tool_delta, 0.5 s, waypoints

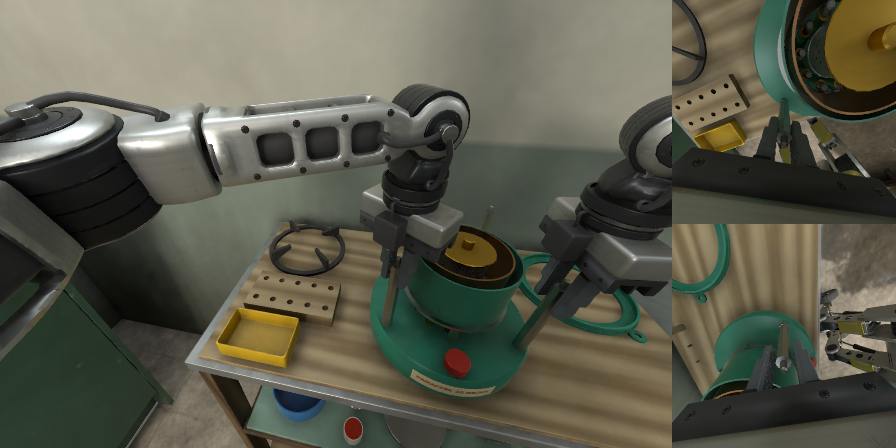R 286 270 216, 0 100 0, -8 0 -100, 26. L 86 269 258, 0 100 0, 69 0 -73, 17. Base. Camera 455, 0 58 82, 100 0 0

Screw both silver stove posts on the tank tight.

R500500500500500375500 L500499500501500410515 B500500500
